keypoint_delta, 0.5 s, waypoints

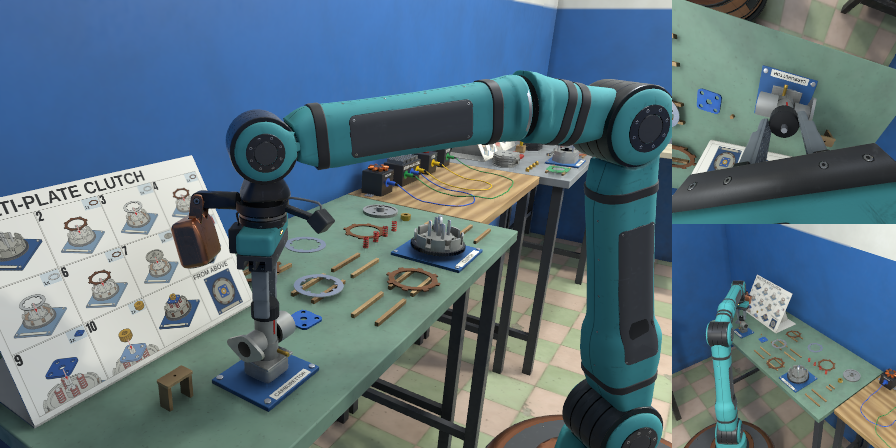R -91 366 682, 1 100 0, -10 0 -100, 38. Camera 494, 1 34 94, 100 -2 0

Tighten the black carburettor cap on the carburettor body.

R499500501541499453458499546
